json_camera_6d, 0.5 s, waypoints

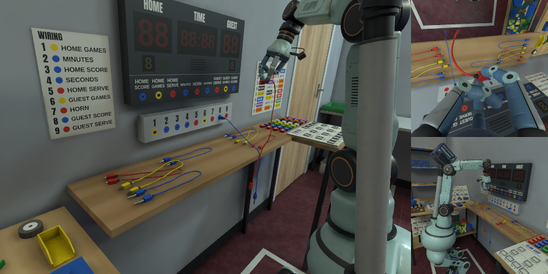R 234 -218 885, -38 90 19, -88 -29 -38, 21, tips 0 28 101, 13 4 146, -13 4 146. Base. Camera 1262, 5 -95 -32
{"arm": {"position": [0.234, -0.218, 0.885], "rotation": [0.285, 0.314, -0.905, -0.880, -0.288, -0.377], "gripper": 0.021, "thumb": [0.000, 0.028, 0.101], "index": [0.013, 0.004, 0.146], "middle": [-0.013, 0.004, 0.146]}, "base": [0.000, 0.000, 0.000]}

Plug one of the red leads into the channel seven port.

{"arm": {"position": [0.186, -0.134, 0.992], "rotation": [-0.176, 0.314, -0.933, -0.855, -0.518, -0.013], "gripper": 0.007, "thumb": [0.000, 0.028, 0.101], "index": [0.001, 0.002, 0.140], "middle": [-0.001, 0.002, 0.141]}, "base": [0.000, 0.000, 0.000]}
